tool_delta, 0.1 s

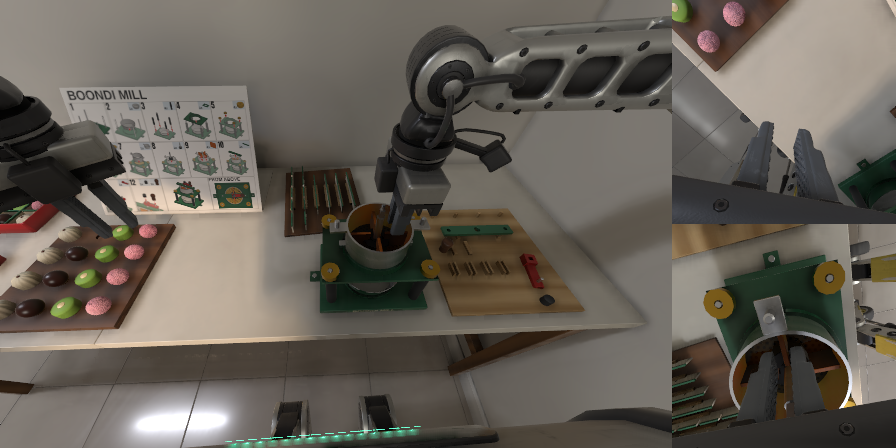R 99 273 241, 0 100 0, 4 0 -100, 14. L -307 234 206, 0 100 1, 79 0 62, 20. Base. Camera 1295, 0 75 66, 100 0 0

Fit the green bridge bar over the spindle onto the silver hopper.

R513495455 L500500500 B500500500
